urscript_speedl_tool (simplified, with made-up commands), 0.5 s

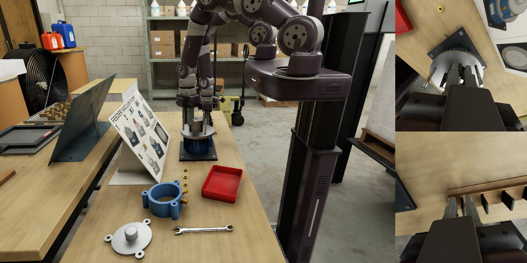R 46 474 1223, 0 100 1, -4 -1 100, 20. L -42 368 956, 1 100 -1, -73 1 68, 14. Base. Camera 534, 0 40 92, 100 1 0

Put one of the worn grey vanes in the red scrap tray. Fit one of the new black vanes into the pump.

right: speedl(in_tool([-0.001, 0.001, 0.001, 0.01, 0.01, 0.00]), a=5)
right: rq_move(255)
left: speedl(in_tool([0.001, 0.001, 0.000, 0.00, 0.00, 0.00]), a=5)
left: rq_move(255)
set_base([0.000, 0.000, 0.000])
